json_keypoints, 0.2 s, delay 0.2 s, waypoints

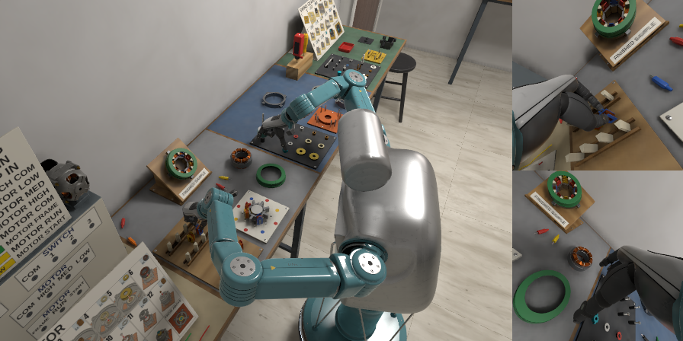R 468 -299 123, 0 0 -100, 97 -26 0, 72, tips 16 -12 123, 15 106 124, 6 43 74. L 627 88 47, 0 0 -100, -98 20 0, 2, tips 15 -33 124, 16 -58 125, 7 -44 71. Base. Camera 245 750 1062, 18 -68 -71, -97 -26 0
{"right": {"points": [468.6, -299.2, 243.5, 424.0, -287.4, 123.6, 512.7, -311.1, 123.4], "thumb": [15.8, -12.2, 123.0], "index": [15.2, 105.7, 123.7], "middle": [6.1, 43.4, 74.2]}, "left": {"points": [626.6, 88.0, 167.3, 615.9, 90.5, 47.3, 637.7, 86.1, 47.3], "thumb": [15.2, -33.4, 124.1], "index": [16.1, -57.7, 125.4], "middle": [6.7, -43.6, 71.3]}, "base": [0.0, 0.0, 0.000]}

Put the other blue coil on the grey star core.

{"right": {"points": [468.6, -299.7, 243.7, 423.3, -287.7, 123.9, 513.0, -310.9, 123.5], "thumb": [15.7, -11.7, 123.4], "index": [15.3, 106.6, 123.3], "middle": [6.1, 43.5, 74.3]}, "left": {"points": [618.6, 76.8, 214.8, 608.1, 78.8, 94.9, 627.7, 74.9, 94.8], "thumb": [16.1, -44.4, 120.9], "index": [17.7, -46.7, 121.7], "middle": [6.7, -43.5, 68.3]}, "base": [-0.1, -0.7, 0.000]}
